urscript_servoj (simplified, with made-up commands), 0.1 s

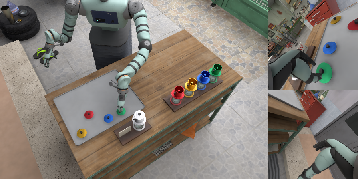R joints 14 22 21 137 64 -132 66, 425 -367 794, 0 0 -100, 94 -33 0, 81, tips 13 -10 103, 18 89 104, 3 90 105. L joints 84 37 -56 50 71 -69 56, 762 203 811, 0 0 -100, -100 -7 0, 17, tips 13 -19 104, 13 -60 106, 5 -37 62. Torso joints 148. Base. Camera 1401 357 1961, -57 -6 -82, -12 99 0
right: servoj([0.2466, 0.3800, 0.3714, 2.3871, 1.1185, -2.3016, 1.1488])
right: rq_move(0)
right: set_thumb([0.013, -0.010, 0.103])
right: set_index([0.018, 0.089, 0.104])
right: set_middle([0.003, 0.090, 0.105])
left: servoj([1.4734, 0.6515, -0.9808, 0.8708, 1.2309, -1.1961, 0.9841])
left: rq_move(203)
left: set_thumb([0.013, -0.019, 0.104])
left: set_index([0.013, -0.060, 0.106])
left: set_middle([0.005, -0.037, 0.062])
set_torso([0.148])
set_base([0.000, 0.000, 0.0000])

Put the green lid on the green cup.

left: servoj([1.4670, 0.6390, -0.9834, 0.8510, 1.2202, -1.1757, 0.9738])
left: rq_move(227)
left: set_thumb([0.013, -0.024, 0.104])
left: set_index([0.013, -0.054, 0.106])
left: set_middle([0.005, -0.036, 0.062])
set_base([0.000, 0.000, 0.0001])
